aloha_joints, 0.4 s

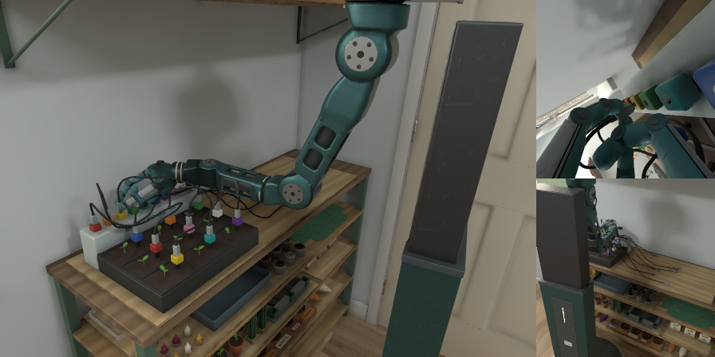R joints -1 15 78 82 -26 143, 632 162 997, 48 74 -47, -82 19 -54, 15, tips 0 -12 154, -18 -11 99, -13 7 150. Torso joints 774. Base. Camera -101 779 1476, 41 -82 -41, -89 -46 3
[-0.009, 0.257, 1.368, 1.436, -0.461, 2.493, 0.10, 0.000, -0.012, 0.154, -0.018, -0.011, 0.099, -0.013, 0.007, 0.150, 0.774, 0.000, 0.000, 0.000]

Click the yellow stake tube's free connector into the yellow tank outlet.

[-0.009, 0.255, 1.365, 1.443, -0.462, 2.483, 0.26, 0.000, -0.033, 0.154, -0.019, -0.010, 0.100, -0.025, 0.014, 0.150, 0.774, 0.000, 0.000, 0.000]
